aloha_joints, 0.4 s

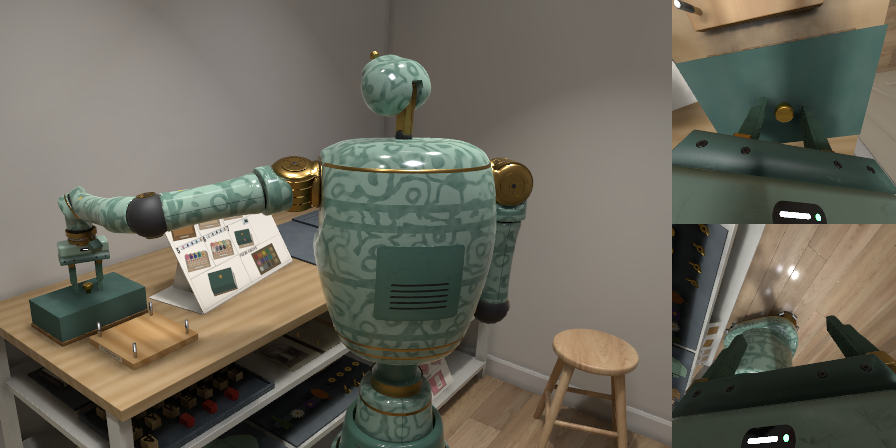R joints 1 0 -4 100 38 -116 43, 351 -216 691, 0 0 -100, 0 -100 0, 110. L joints 115 113 -112 71 115 -99 13, 178 745 931, 0 1 -100, -39 92 0, 45. Torso joints 340. Base. Camera -1243 294 1573, 94 -11 -32, -11 -99 2
[2.010, 1.967, -1.963, 1.247, 2.012, -1.725, 0.235, 0.41, 0.026, -0.005, -0.078, 1.739, 0.663, -2.026, 0.752, 1.00, 0.340, 0.000, 0.000, 0.000]

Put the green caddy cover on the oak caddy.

[1.934, 1.979, -1.791, 1.293, 2.071, -1.869, 0.318, 0.41, 0.026, -0.005, -0.077, 1.739, 0.663, -2.026, 0.752, 1.00, 0.340, 0.000, 0.000, 0.000]
